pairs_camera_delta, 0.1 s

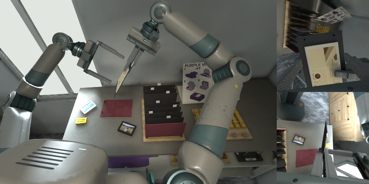R -49 -103 659, -50 70 51, -86 -44 -25, 4. L -113 -112 726, 86 44 25, 50 -81 -30, 128. Base. Camera 907, -6 -67 -74

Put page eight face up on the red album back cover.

R: position x=+0 y=+0 z=+0 rotation rx=-0.1 ry=+0.0 rz=+0.1 grip=-4 | L: position x=+26 y=+13 z=+8 | base forward=+0 left=+0 turn_left=+0.0
